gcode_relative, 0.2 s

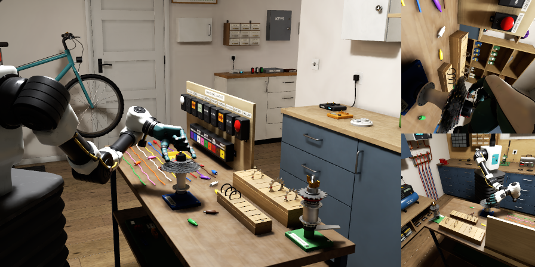R 485 -339 156, -69 -54 -48, 61 -79 1, 52, tips 15 1 124, 15 93 126, 6 43 73, -10 41 64, -22 39 58. Base. Camera -752 -785 581, 93 28 -25, 29 -96 1

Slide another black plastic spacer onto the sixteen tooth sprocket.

G91 G1 X12.6 Y5.5 Z18.2 A0.8 B-0.8 C0.0 S41.2
M100 (thumb) -0.7 12.0 0.0
M100 (index) -0.8 -11.9 0.0
M100 (middle) 0.0 -0.1 1.3
M100 (ring) 0.0 -1.0 1.2
